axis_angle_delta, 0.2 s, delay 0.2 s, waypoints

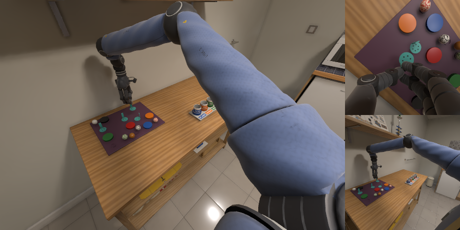R 939 -75 117, -12 -2 -99, -87 49 10, 0, tips 0 -8 176, 15 7 178, -15 4 177. Base. Head -24 40. Camera 136 -38 626, 70 -31 -64, -41 -91 0

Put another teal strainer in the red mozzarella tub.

position: -0.4 -0.9 1.0; thumb: 0.0 0.7 -0.3; index: 0.0 -0.8 -0.3; middle: 0.0 -0.4 -0.2
base: 0.0 0.1 0.0
